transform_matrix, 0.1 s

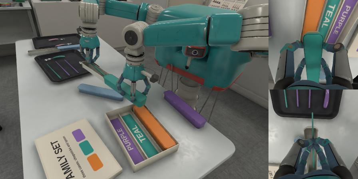R 463 -310 119, 0 -14 -99, -68 72 -11, 1, tips 0 -6 123, 7 0 123, 0 8 122, -8 0 123. L 473 -9 100, 0 -1 -100, 72 70 -1, 56, tips 0 35 122, 35 0 122, 0 -35 123, -35 0 122. Base. Camera 825 326 455, -60 -56 -57, -71 70 6
right matrix: -0.730 -0.683 0.005 0.463 -0.676 0.722 -0.144 -0.310 0.095 -0.109 -0.990 0.119; gripper: 0.001; thumb: 0.000 -0.006 0.123; index: 0.007 0.000 0.123; middle: 0.000 0.008 0.122; ring: -0.008 0.000 0.123
left matrix: -0.697 0.717 -0.004 0.473 0.717 0.697 -0.007 -0.009 -0.002 -0.008 -1.000 0.100; gripper: 0.056; thumb: 0.000 0.035 0.122; index: 0.035 0.000 0.122; middle: 0.000 -0.035 0.123; ring: -0.035 0.000 0.122
base: 0.000 0.000 0.000

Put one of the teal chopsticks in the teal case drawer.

right matrix: -0.735 -0.678 0.012 0.463 -0.672 0.726 -0.148 -0.291 0.092 -0.117 -0.989 0.116; gripper: 0.000; thumb: 0.000 0.009 0.113; index: -0.014 0.000 0.108; middle: 0.000 -0.012 0.108; ring: 0.014 0.000 0.107
left matrix: -0.697 0.717 -0.004 0.473 0.717 0.697 -0.009 -0.009 -0.004 -0.009 -1.000 0.100; gripper: 0.041; thumb: 0.000 0.008 0.111; index: -0.002 0.003 0.104; middle: 0.001 0.003 0.105; ring: 0.002 0.003 0.103
